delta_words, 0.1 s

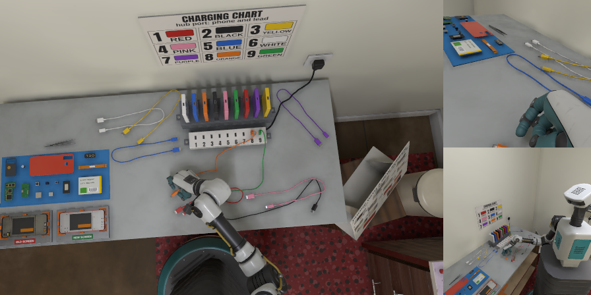R -179 1238 50, -38 87 -30, -66 -3 75, 9, tips 18 29 107, 18 62 108, 7 44 67, -10 41 59, -22 40 53. Base. Camera 2091, -1 99 17, 100 1 0

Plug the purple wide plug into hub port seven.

R right 5 up 30 away 5 tipaway 0 open 4t500499500i500504500m500500506r500499505l501499504 B500500500
